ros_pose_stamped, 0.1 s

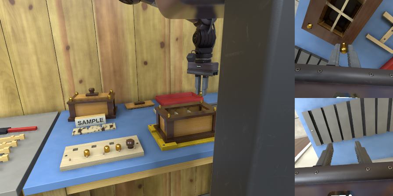R 438 -339 169, 0 1 -100, 100 6 0, 48. L 406 -90 148, -1 1 -100, 80 60 0, 16. Base. Camera -297 173 351, 95 -6 -29, -8 -100 -4
right_pose: {position: {x: 0.4376, y: -0.3386, z: 0.1686}, orientation: {x: -0.684, y: -0.730, z: -0.002, w: 0.003}}
right_gripper: {position: 0.0481}
left_pose: {position: {x: 0.4057, y: -0.0904, z: 0.1478}, orientation: {x: -0.447, y: -0.894, z: -0.004, w: 0.005}}
left_gripper: {position: 0.0165}
base: {forward: 0.0000, left: 0.0000, turn_left: 0.000}

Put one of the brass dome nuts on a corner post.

right_pose: {position: {x: 0.4377, y: -0.3378, z: 0.1690}, orientation: {x: -0.684, y: -0.730, z: -0.002, w: 0.003}}
left_pose: {position: {x: 0.4104, y: -0.0990, z: 0.1359}, orientation: {x: -0.447, y: -0.895, z: -0.002, w: 0.002}}
left_gripper: {position: 0.0002}
base: {forward: -0.0001, left: -0.0002, turn_left: 0.000}
